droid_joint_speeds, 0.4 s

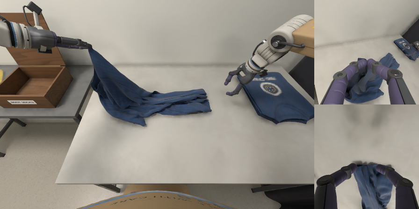R joints 102 31 -123 57 -54 24 -54, 561 -346 110, 22 16 -96, -98 5 -21, 39, tips 0 -28 146, 0 27 147. L joints 119 63 -114 103 -25 12 -147, 545 252 330, 62 -62 -49, -49 -78 38, 0, tips 0 8 148, 0 -7 148. Torso joints 503. Base. Head 0 52. Camera 98 1 566, 62 0 -79, 0 -100 0

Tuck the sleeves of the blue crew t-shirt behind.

[0.18, 0.07, 0.19, 0.45, -0.21, 0.00, 0.18, 0.78, 0.000, 0.009, -0.003, 0.000, -0.014, -0.004, 0.00, 0.00, 0.00, 0.00, 0.00, 0.00, 0.00, 1.00, 0.000, 0.000, 0.000, 0.000, 0.000, 0.000, 0.001, 0.000, 0.000, 0.000, 0.00, 0.00]
